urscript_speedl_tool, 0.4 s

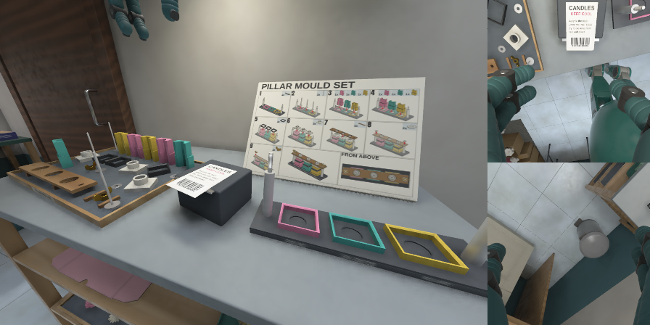R 400 -97 -138, 0 100 0, -42 0 91, 126, tips 0 -75 146, 12 74 147, -12 74 147. L -125 -98 268, 1 100 0, 81 0 -59, 76, tips 0 51 146, 12 -42 147, -12 -42 147. Base. Head 40 22. Camera 220, 0 37 93, 100 0 0

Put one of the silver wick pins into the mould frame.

speedl(in_tool([0.000, 0.000, 0.000, 0.00, 0.00, 0.00]), a=5) # right
rq_move(0) # right
set_thumb([0.000, 0.000, 0.000]) # right
set_index([0.000, 0.000, 0.000]) # right
set_middle([0.000, 0.000, 0.000]) # right
speedl(in_tool([-0.043, -0.256, 0.107, 0.01, 0.00, -0.10]), a=5) # left
rq_move(162) # left
set_thumb([0.000, -0.024, 0.000]) # left
set_index([0.000, 0.036, 0.000]) # left
set_middle([0.000, 0.036, 0.000]) # left
set_base([0.000, 0.000, 0.000])
set_head([0.00, 0.00])
